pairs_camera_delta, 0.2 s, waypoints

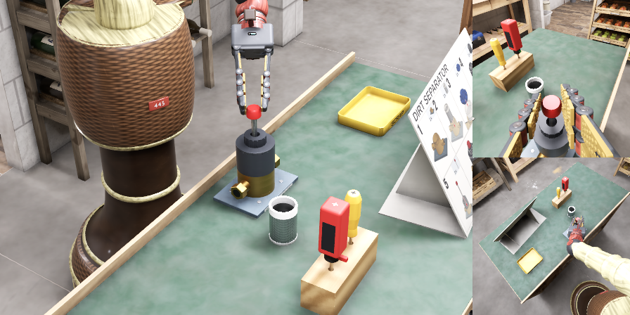R 36 -118 1666, 1 93 -38, -100 2 3, 30. Camera 1102, -3 -81 -58

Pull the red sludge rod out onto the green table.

position x=-10 y=-115 z=-91 rotation rx=+2.4 ry=+5.6 rz=-1.0 grip=-14
